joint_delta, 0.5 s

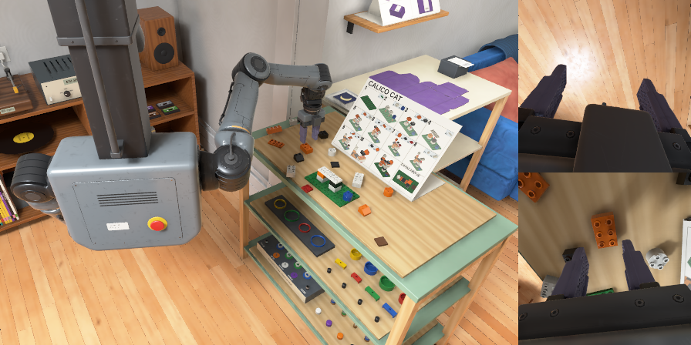R joints 116 9 116 75 67 33 -15, 490 -578 862, -2 0 -100, 35 -94 0, 45. L joints 19 -3 -8 82 0 -101 8, 535 176 602, 0 0 -100, 0 -100 0, 94. Torso joints 240. Base. Camera -819 -205 1755, 77 -11 -62, -12 -99 2

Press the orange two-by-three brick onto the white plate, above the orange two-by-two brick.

R486504514486489485507500 B500500500
